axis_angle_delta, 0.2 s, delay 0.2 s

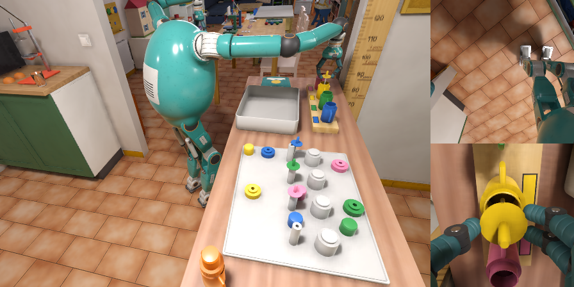R 544 -519 982, -1 1 -100, -67 75 1, 38, tips 0 -28 145, 12 27 146, -12 27 147. L 329 330 1099, 0 -1 -100, 0 -100 1, 126, tips 0 75 145, 12 -74 147, -12 -74 147. Base. Camera -595 -1143 1475, 44 66 -61, 81 -59 -6

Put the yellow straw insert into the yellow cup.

right position: 0.0 0.0 -1.6; rotation: 0.20 -0.90 -0.40 0.1; gripper: 2.3; thumb: 0.0 0.6 -0.1; index: 0.0 -0.4 -0.1; middle: 0.0 -0.5 -0.1
left position: 0.0 0.0 0.0
base: 0.0 0.0 0.0
